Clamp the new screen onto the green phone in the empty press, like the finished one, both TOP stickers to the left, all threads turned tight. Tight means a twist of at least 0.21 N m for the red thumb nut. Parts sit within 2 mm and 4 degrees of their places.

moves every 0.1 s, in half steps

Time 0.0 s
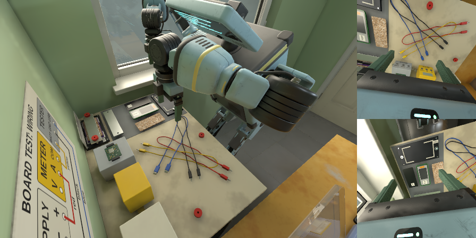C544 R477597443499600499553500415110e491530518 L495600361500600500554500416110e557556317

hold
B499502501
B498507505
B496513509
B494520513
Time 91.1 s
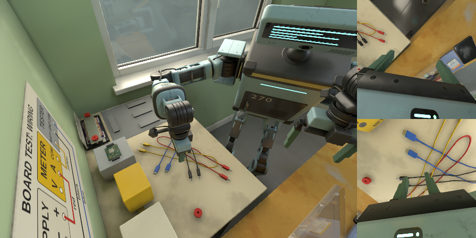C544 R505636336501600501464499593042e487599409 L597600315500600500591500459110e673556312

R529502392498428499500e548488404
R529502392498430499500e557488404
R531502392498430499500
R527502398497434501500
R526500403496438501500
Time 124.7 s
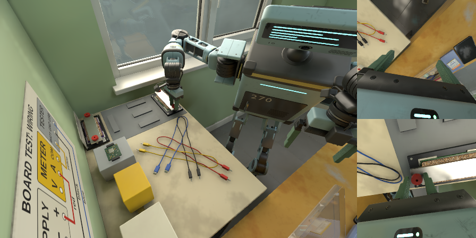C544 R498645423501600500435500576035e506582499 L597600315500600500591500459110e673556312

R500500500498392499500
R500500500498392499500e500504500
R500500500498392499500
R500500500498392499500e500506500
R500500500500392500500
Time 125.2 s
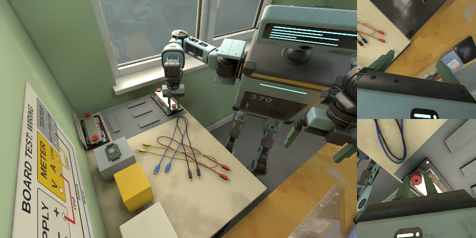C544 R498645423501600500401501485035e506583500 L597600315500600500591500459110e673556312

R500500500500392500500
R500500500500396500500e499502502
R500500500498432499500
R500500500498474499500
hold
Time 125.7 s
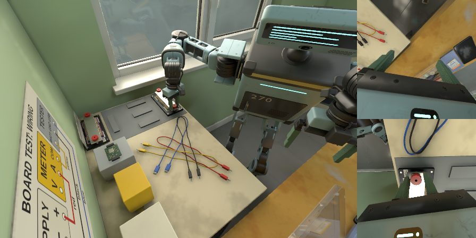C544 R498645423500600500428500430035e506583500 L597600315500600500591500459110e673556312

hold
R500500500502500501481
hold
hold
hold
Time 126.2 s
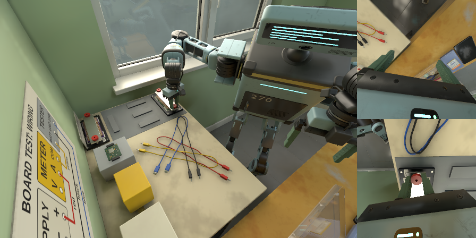C544 R498645423500600501428501430026e506583499 L597600315500600500591500459110e673556312

R498500499500506500500
R498500499500544500500
R498500499500588500500e501504503
R498500499500608500500
R499500497502612501500
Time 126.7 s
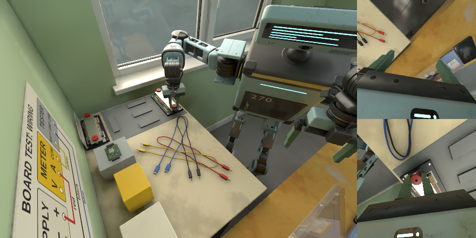C544 R498645423501600500401501487026e506583500 L597600315500600500591500459110e673556312

R498500499502614501500e499498497
R500500500502614501500
R500500500502614501500
R501500498502614501500e499502502
R501500498502614501500
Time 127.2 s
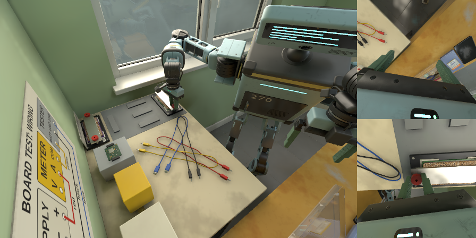C544 R498645423501600500433501574026e507582500 L597600315500600500591500459110e673556312

R501500498502612501500
R501500498502612501500e499498497
R501500498502614501500
R501500498502614501500
R501500498502614501500e497498495
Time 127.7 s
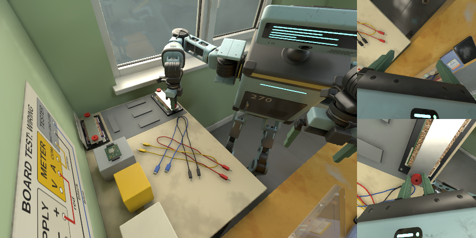C544 R497645423500600499541501591027e507581500 L597600315500600500591500459110e673556312

R501500498502616501500
R499500497502612501500e497500497
R499500497500574500500
R499500497500528500500
R499500497500508500500
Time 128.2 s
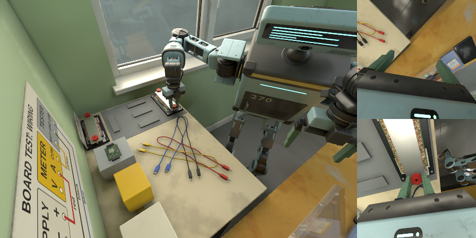C544 R498645423500600500587500549027e507581500 L597599315500600500591500459110e673556312

hold
R498500499500506500500
R498500499500528500500
R498500499500552500500
R498500499500542500500e499504497
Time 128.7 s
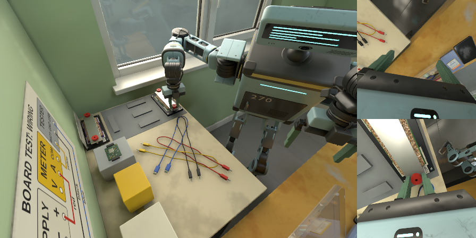C544 R498645423500600500596500527028e507580499 L597600315500600500591500459110e673556312

R498500499500518500500
hold
hold
R498500499500500500538
hold
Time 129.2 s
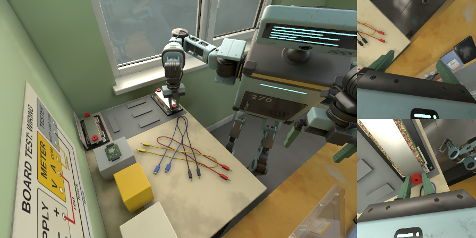C544 R497645423500600500597500524035e507581500 L597600315500600500591500459110e673556312

hold
hold
hold
hold
R500494500
R500480500
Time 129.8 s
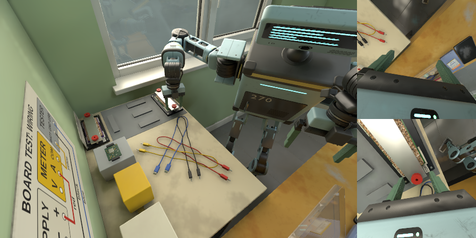C544 R497645423500600500597500524065e507581500 L597600315500600500591500459110e673556312

R500460500
R499440504
R491436516e514502515
R480450538e531502528
R467462559e547494538
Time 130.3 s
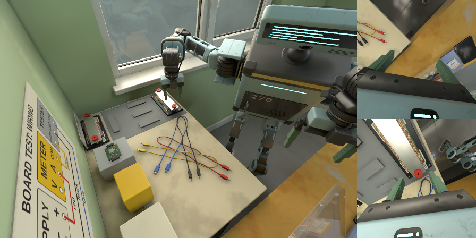C544 R495631427500600500597500524065e511581503 L597600315500600500591500459110e673556312

R457462577e559494545
R455460585e558498541
R456462581e549502532
R465470565501500503500
R479482540
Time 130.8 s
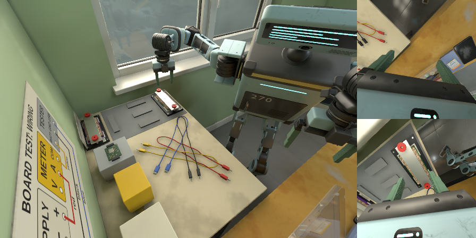C544 R485622446500600499597500524065e524580513 L597600315500600500591500459110e673556312

R490492518
hold
hold
R500500500
hold
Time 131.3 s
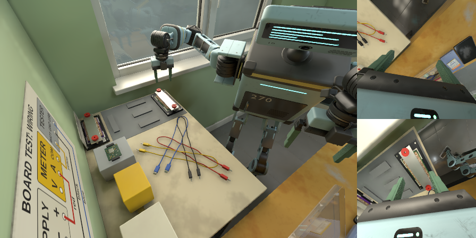C544 R483620450500600500597500524065e526580513 L597600315500600500591500459110e673556312

hold
hold
hold
hold
hold
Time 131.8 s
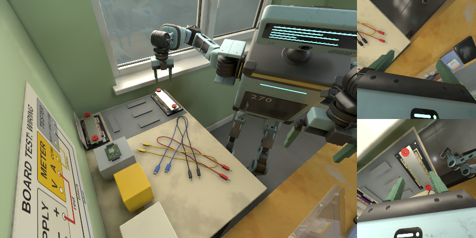C544 R483620450499600500597500524065e526580513 L597600315500600500591500459110e673556312

done
